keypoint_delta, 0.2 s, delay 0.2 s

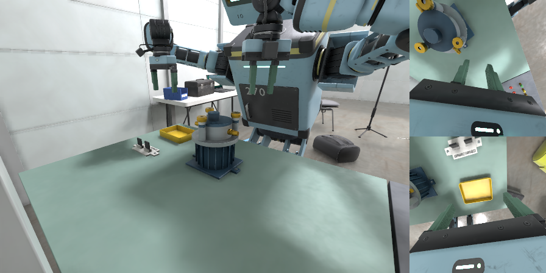R -164 90 780, 0 100 0, -76 0 65, 110. L 155 66 524, -1 100 0, 100 1 3, 38. Base. Camera 311, 0 36 93, 100 1 0

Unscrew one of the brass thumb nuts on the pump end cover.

R500499500 L471518511483501460514500542 B500500500
